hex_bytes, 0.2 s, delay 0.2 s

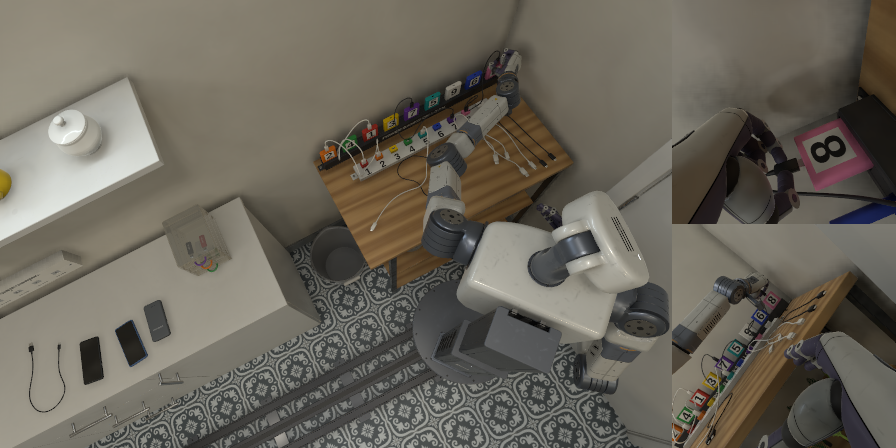R 482 1415 453, -92 -2 40, 40 -1 92, 96, tips 15 -12 123, 21 106 124, 4 106 125, -13 107 122, -28 104 102. L 397 1316 1038, -47 34 82, -87 0 -50, 2, tips 18 -35 106, 19 -58 108, 7 -45 63, -10 -43 56, -22 -42 51. Base. Camera 2256, -13 94 32, 99 13 0

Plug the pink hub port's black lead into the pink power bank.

8008008008008008000008008008008008008008008008008008008008008008008058027FE800800800FF680080080080280C7FA800800800800800800800800800800800800
